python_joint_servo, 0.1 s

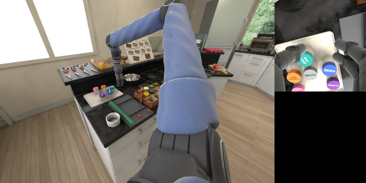R joints -28 128 6 89 -63 33 -34, 688 -737 112, 0 0 -100, -80 60 0, 58, tips 0 -41 177, 15 39 178, -15 39 178. Torso joints 626. Base. Head -59 31. Camera 101 -86 544, 44 -73 -52, -86 -52 0
arm.servo_j([-0.484, 2.228, 0.112, 1.555, -1.103, 0.575, -0.596])
arm.gripper.move(0.058)
arm.move_thumb(0.000, -0.041, 0.177)
arm.move_index(0.015, 0.039, 0.178)
arm.move_middle(-0.015, 0.039, 0.178)
torso.move(0.626)
base.move(0.000, 0.000, 0.000)
head.move(-1.027, 0.544)

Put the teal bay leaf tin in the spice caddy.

arm.servo_j([-0.581, 2.273, 0.166, 1.495, -1.055, 0.600, -0.605])
arm.move_index(0.015, 0.040, 0.178)
